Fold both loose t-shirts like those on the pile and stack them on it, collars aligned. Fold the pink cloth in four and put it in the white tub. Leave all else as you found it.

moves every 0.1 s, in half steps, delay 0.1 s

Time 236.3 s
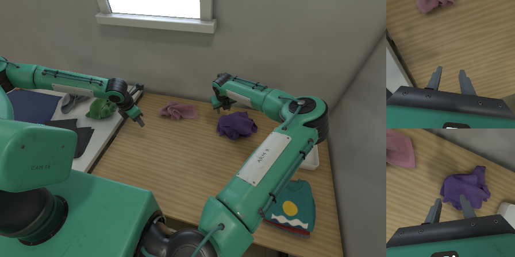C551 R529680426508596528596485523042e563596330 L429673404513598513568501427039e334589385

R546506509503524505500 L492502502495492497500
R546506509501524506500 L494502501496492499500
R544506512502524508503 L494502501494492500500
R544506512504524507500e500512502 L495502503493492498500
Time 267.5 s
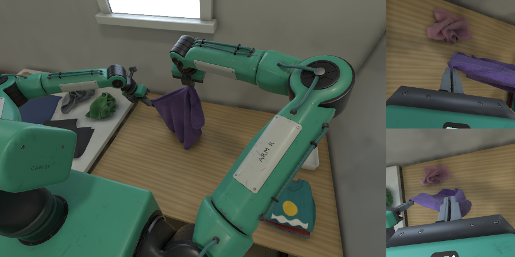C551 R491630410503591542597509476004e555565323 L438668426538590521589471464004e330607386

R484560438493500504500e514518499 L487544456500498502500
R483562434493500504500e512516499 L487544456
R483562432493498504500e512516499 L487544456500500502500
R482564430493498504500 L489542455501500504500
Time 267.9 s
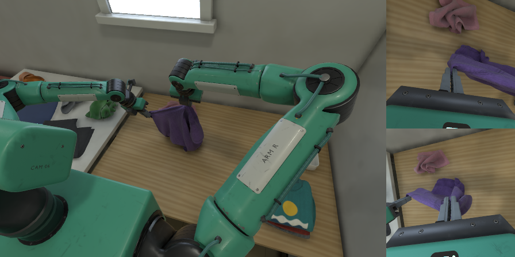C551 R487644397500593537596510476004e559568322 L435678417536591521590473465004e327611384

R482564428493500504500 L489542455
R482564428491500504500 L489540457500498502500
R482562430491498504500 L489538457500498502500
R482562430493498504500e504526509 L488536460
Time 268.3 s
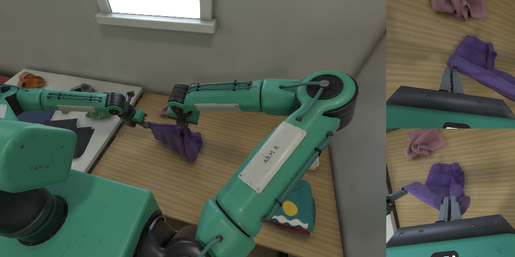C551 R483658383496595532596512476004e561573323 L433688408534591521590474465004e325615383

R483560432493500506500e504524509 L488534462500500502500
R483558434493500504500 L488530462500500502500
R484556438495500503500 L491528463
R484556438495500503500 L491528465501500504500
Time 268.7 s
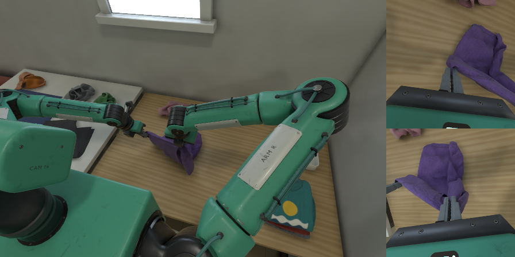C551 R479672369493596528596514475004e562578325 L430695400533592522591476465004e323619382

R482554438493498504500 L492528467e502508501
R484554436493498504500 L491528465500498502500
R484554438494500501500e493538522 L492524467
R484554438494500501500e489540523 L490524468500500502500
